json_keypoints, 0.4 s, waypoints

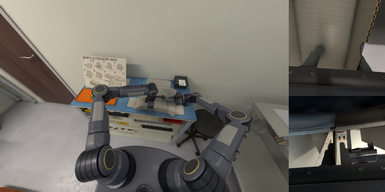R 577 -112 42, 1 96 -27, -100 2 3, 13. L 495 19 14, 2 0 -100, -100 1 -2, 67. Base. Head 8 50. Camera 47 10 703, 63 9 -77, 14 -99 0
{"right": {"points": [576.4, -227.2, 74.9, 593.7, -112.0, 41.7, 561.0, -111.5, 42.6]}, "left": {"points": [492.9, 19.7, 134.0, 451.5, 19.9, 13.3, 538.3, 18.7, 14.8]}, "base": [0.0, 0.0, 0.000], "head": [0.139, 0.880]}

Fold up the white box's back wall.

{"right": {"points": [580.8, -226.5, 73.3, 594.7, -111.3, 40.1, 567.9, -111.2, 40.2]}, "left": {"points": [497.0, 21.9, 125.9, 451.4, 21.7, 6.5, 539.2, 21.4, 5.3]}, "base": [-0.1, 0.2, 0.000]}
